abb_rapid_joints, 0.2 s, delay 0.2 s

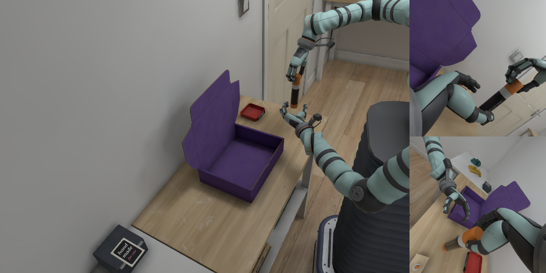R joints 28 71 -30 118 100 -67 4, 409 -244 1013, 1 0 -100, 56 83 0, 22, tips 13 21 104, 18 56 105, 4 56 105. L joints 26 10 -59 78 40 9 75, 398 -165 941, -8 -100 4, -99 9 6, 55, tips 12 -6 104, 18 -74 105, 4 -73 105. Torso joints 343. Base. Camera 345 846 1723, 30 -67 -67, -95 -30 -12
T_ROB_R: MoveAbsJ [27.9,71.0,-29.9,118.2,100.4,-67.2,4.2], vmax, fine, tool0;
T_ROB_R: g_MoveTo 22.5;
T_ROB_R: Set_thumb [12.7,20.8,104.2];
T_ROB_R: Set_index [18.0,56.2,105.2];
T_ROB_R: Set_middle [3.5,55.5,104.9];
T_ROB_L: MoveAbsJ [26.3,9.7,-58.8,78.2,39.8,9.3,75.3], vmax, fine, tool0;
T_ROB_L: g_MoveTo 55.2;
T_ROB_L: Set_thumb [12.3,-5.7,104.1];
T_ROB_L: Set_index [17.6,-73.6,105.4];
T_ROB_L: Set_middle [3.6,-73.2,105.3];
Set_torso [343.3];
Set_base [0.0,0.0,0.0];

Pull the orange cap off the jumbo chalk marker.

T_ROB_R: MoveAbsJ [31.9,61.2,-36.3,119.6,91.5,-71.0,11.2], vmax, fine, tool0;
T_ROB_R: g_MoveTo 7.7;
T_ROB_R: Set_thumb [14.9,37.7,99.3];
T_ROB_R: Set_index [17.2,42.6,100.5];
T_ROB_R: Set_middle [3.2,50.7,102.8];
T_ROB_L: MoveAbsJ [30.1,6.4,-65.2,65.4,36.9,21.0,76.1], vmax, fine, tool0;
T_ROB_L: g_MoveTo 55.3;
T_ROB_L: Set_thumb [12.4,-5.4,104.1];
T_ROB_L: Set_index [17.5,-74.0,105.1];
T_ROB_L: Set_middle [3.6,-73.4,105.3];
Set_base [-0.1,0.1,0.0];
